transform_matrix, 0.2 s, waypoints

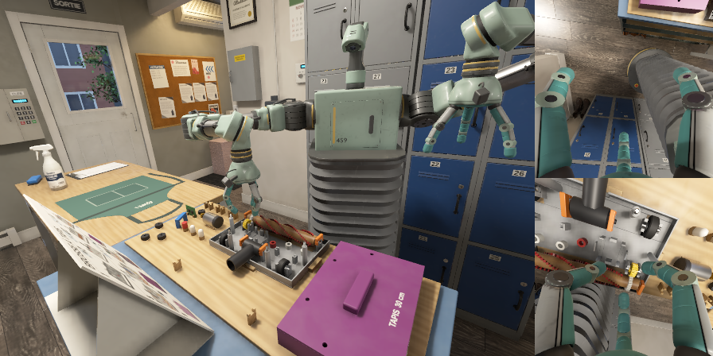R 375 -319 113, 1 1 -100, -62 -78 -1, 58, tips 0 -37 146, 32 19 147, -32 18 147. L 343 224 288, 0 0 -100, 21 -98 0, 142, tips 0 82 147, 71 -41 147, -71 -41 147. Base. Camera 1006 -72 445, -91 -25 -34, -24 97 -7
right matrix: 0.784 -0.621 0.006 0.375 -0.621 -0.784 0.008 -0.319 0.000 -0.010 -1.000 0.113; gripper: 0.058; thumb: 0.000 -0.037 0.146; index: 0.032 0.019 0.147; middle: -0.032 0.018 0.147
left matrix: 0.978 0.211 0.001 0.343 0.211 -0.978 0.001 0.224 0.002 0.000 -1.000 0.288; gripper: 0.142; thumb: 0.000 0.082 0.147; index: 0.071 -0.041 0.147; middle: -0.071 -0.041 0.147
base: 0.000 0.000 0.000

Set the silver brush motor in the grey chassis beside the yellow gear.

right matrix: 0.858 -0.513 0.003 0.351 -0.513 -0.858 0.000 -0.399 0.003 -0.001 -1.000 0.112; thumb: 0.000 -0.037 0.147; index: 0.031 0.018 0.147; middle: -0.032 0.019 0.147
left matrix: 0.978 0.211 0.001 0.343 0.211 -0.978 0.002 0.224 0.002 -0.002 -1.000 0.287
